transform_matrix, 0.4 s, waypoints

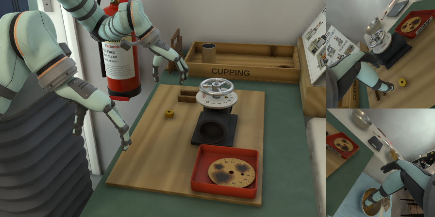R 427 -178 236, 0 0 -100, 100 0 0, 81, tips 13 -10 103, 18 89 104, 3 90 105. L 382 252 137, 0 1 -100, -99 -15 0, 58, tips 13 -4 105, 18 -74 105, 3 -75 106. Base. Camera 742 -618 599, -35 79 -51, 92 38 -5
right matrix: 0.000 1.000 -0.002 0.427 1.000 0.000 -0.001 -0.178 -0.001 -0.002 -1.000 0.236; gripper: 0.081; thumb: 0.013 -0.010 0.103; index: 0.018 0.089 0.104; middle: 0.003 0.090 0.105
left matrix: 0.149 -0.989 0.004 0.382 -0.989 -0.149 0.007 0.252 -0.006 -0.005 -1.000 0.137; gripper: 0.058; thumb: 0.013 -0.004 0.105; index: 0.018 -0.074 0.105; middle: 0.003 -0.075 0.106
base: 0.000 0.000 0.000

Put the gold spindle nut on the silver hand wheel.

left matrix: 0.148 -0.989 -0.001 0.376 -0.989 -0.148 0.003 0.254 -0.003 0.001 -1.000 0.054; middle: 0.004 -0.075 0.106
